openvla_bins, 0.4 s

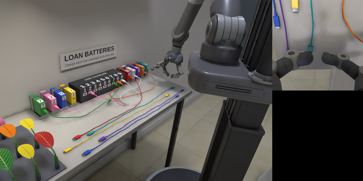R 219 -92 1349, -14 86 49, -74 -41 53, 14, tips 0 -20 158, 30 125 157, 0 17 160, -30 125 157. Base. Camera 608, 8 -89 -46

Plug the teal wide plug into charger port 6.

138 143 136 128 147 137 24 128 128 128 128 128 128 128 128 128 128 128 128 128 128 128
